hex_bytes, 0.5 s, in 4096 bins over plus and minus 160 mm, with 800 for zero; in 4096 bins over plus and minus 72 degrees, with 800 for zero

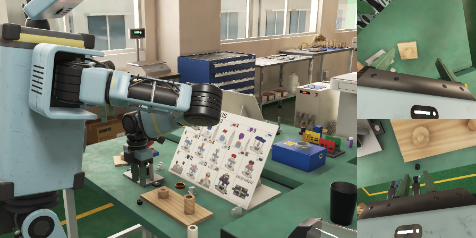R -143 553 1152, 0 100 0, 63 0 -77, 35. L -318 442 1569, 0 100 0, 9 0 100, 106. Base. Camera 643, 0 28 96, 100 2 0

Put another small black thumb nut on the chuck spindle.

7FA805A037F87FD7F9AEF800800800800800800093800800800
